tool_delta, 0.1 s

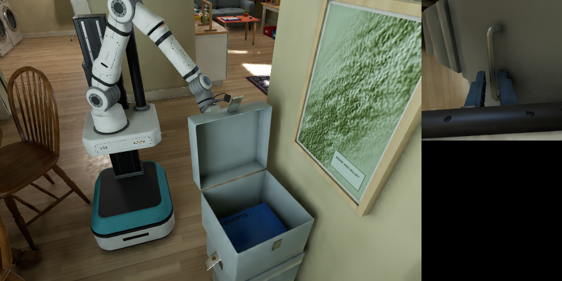R 35 560 797, 34 73 -59, 31 -68 -66, 17. Camera 1385, 0 58 81, 100 0 0

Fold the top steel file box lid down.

R500500503500500500490
